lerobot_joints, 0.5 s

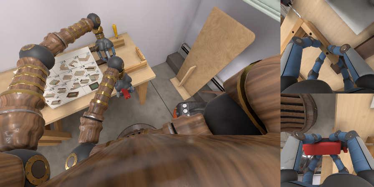R joints -95 69 102 122 -67 -91 6, 465 6 41, 0 -2 -100, 82 -57 1, 47, tips 0 -37 178, 31 -9 176, -9 29 174, -36 4 176. L joints 15 78 -93 54 100 -94 -40, 746 65 64, -37 -8 -92, -19 98 -1, 12, tips 0 15 180, 40 0 175, -1 -16 181, -57 0 178. Torso joints 320. Base. Camera 90 -14 742, 41 -11 -91, -26 -97 0
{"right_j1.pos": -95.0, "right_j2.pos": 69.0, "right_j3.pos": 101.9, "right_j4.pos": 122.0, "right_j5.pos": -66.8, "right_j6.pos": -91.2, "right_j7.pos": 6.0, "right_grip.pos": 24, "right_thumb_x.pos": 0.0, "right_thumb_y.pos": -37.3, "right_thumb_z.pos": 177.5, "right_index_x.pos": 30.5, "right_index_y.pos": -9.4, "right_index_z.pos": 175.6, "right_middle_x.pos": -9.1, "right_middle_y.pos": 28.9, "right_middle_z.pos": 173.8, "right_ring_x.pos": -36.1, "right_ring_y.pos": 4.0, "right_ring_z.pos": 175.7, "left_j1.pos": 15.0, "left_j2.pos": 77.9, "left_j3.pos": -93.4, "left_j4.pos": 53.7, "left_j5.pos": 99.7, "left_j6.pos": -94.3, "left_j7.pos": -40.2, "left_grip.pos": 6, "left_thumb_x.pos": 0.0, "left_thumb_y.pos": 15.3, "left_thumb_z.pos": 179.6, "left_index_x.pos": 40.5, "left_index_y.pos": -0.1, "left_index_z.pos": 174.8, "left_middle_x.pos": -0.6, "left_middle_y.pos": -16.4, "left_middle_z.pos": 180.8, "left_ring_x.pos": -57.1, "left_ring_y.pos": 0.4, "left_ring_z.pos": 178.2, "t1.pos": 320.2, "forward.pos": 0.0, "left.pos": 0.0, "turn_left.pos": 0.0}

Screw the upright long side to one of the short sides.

{"right_j1.pos": -94.4, "right_j2.pos": 69.3, "right_j3.pos": 101.5, "right_j4.pos": 122.0, "right_j5.pos": -65.9, "right_j6.pos": -91.1, "right_j7.pos": 5.6, "right_grip.pos": 16, "right_thumb_x.pos": 0.0, "right_thumb_y.pos": -5.5, "right_thumb_z.pos": 159.7, "right_index_x.pos": -5.5, "right_index_y.pos": -0.2, "right_index_z.pos": 150.9, "right_middle_x.pos": -0.1, "right_middle_y.pos": -6.0, "right_middle_z.pos": 151.1, "right_ring_x.pos": 4.7, "right_ring_y.pos": -0.2, "right_ring_z.pos": 150.6, "left_j1.pos": 16.4, "left_j2.pos": 77.2, "left_j3.pos": -94.6, "left_j4.pos": 57.1, "left_j5.pos": 97.6, "left_j6.pos": -91.6, "left_j7.pos": -38.5, "left_grip.pos": 0, "left_thumb_x.pos": 0.0, "left_thumb_y.pos": -0.2, "left_thumb_z.pos": 170.9, "left_index_x.pos": 31.7, "left_index_y.pos": 3.4, "left_index_z.pos": 177.1, "left_middle_x.pos": 1.3, "left_middle_y.pos": 2.2, "left_middle_z.pos": 170.1, "left_ring_x.pos": -42.5, "left_ring_y.pos": 1.5, "left_ring_z.pos": 175.3, "t1.pos": 319.1, "forward.pos": 0.0, "left.pos": 0.0, "turn_left.pos": 0.0}
